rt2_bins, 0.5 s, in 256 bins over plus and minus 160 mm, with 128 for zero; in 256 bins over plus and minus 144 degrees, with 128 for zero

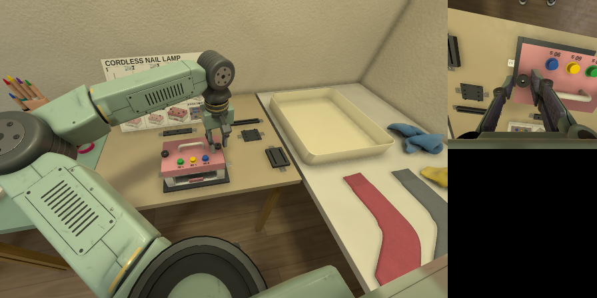R 613 -131 125, 1 0 -100, -3 100 -1, 33. Base. Camera 230 -24 546, 63 -21 -75, -31 -95 0

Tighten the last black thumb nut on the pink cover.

0 128 128 128 128 129 185 185 128 128 128
